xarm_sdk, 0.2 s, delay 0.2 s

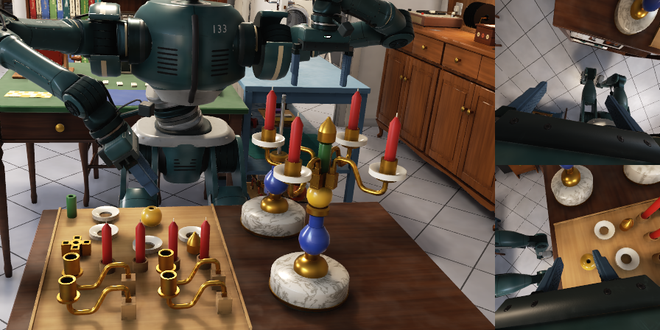R 473 -117 92, 1 58 -82, 100 -1 0, 56. L 260 282 253, 0 0 -100, 0 -100 0, 110. Base. Camera 1524 -162 543, -91 21 -36, 19 98 7
right.set_servo_cartesian([473.4, -116.5, 92.0, 179.8, -35.2, 89.8])
right.set_gripper_position(432)
left.set_servo_cartesian([259.6, 282.0, 252.9, 180.0, 0.0, 0.0])
left.set_gripper_position(850)
base.move(0.0, 0.0, 0.0)

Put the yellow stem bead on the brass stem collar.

right.set_servo_cartesian([480.6, -130.6, 90.8, 179.7, -35.2, 89.6])
left.set_servo_cartesian([259.4, 282.1, 252.2, 180.0, 0.0, 0.1])
base.move(0.0, -0.1, 0.0)
